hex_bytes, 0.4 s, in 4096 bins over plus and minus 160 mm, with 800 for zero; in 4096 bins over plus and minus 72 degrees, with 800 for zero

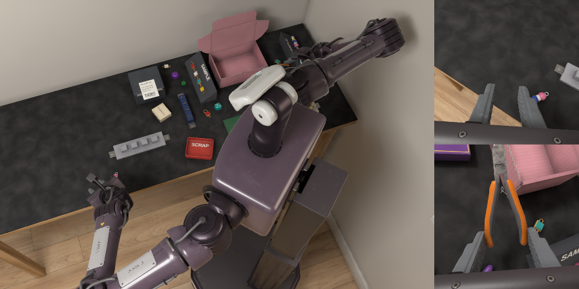R 309 1448 1053, -48 83 27, -8 -35 93, 53. L -370 1385 527, -53 71 47, 67 0 74, 30. Base. Camera 1521, 2 90 45, 100 -2 0

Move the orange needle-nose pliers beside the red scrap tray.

AB67627EE7588978419B5800800800800800800BAE800800800
